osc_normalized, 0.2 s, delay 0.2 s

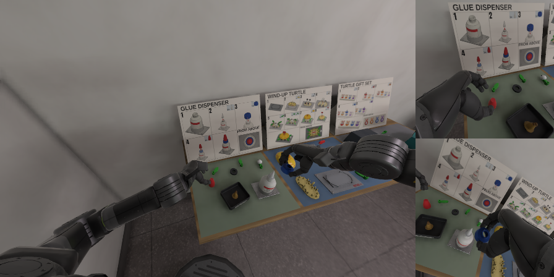R 450 -190 170, -2 18 -98, 92 40 5, 29, tips 15 25 124, 24 70 125, 5 69 124, -10 43 56, -22 42 51. L 411 100 86, 29 -51 -81, -87 -49 0, 42, tips 15 -19 125, 24 -76 125, 6 -75 126, -10 -40 66, -21 -39 60. Base. Camera 106 18 581, 72 17 -67, 22 -98 -1

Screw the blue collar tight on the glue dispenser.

[0.007, 0.077, -0.023, -0.088, -0.019, 0.108, 0.70, 0.000, 0.000, 0.000, 0.000, 0.000, 0.000, 0.000, 0.000, 0.000, 0.000, 0.000, 0.000, 0.000, 0.000, 0.000, 0.004, 0.002, -0.024, 0.000, 0.000, 0.000, 0.13, 0.000, 0.000, 0.000, 0.000, 0.000, 0.000, 0.000, 0.000, 0.000, 0.000, 0.000, 0.000, 0.000, 0.000, 0.000, 0.000, 0.000, 0.000]
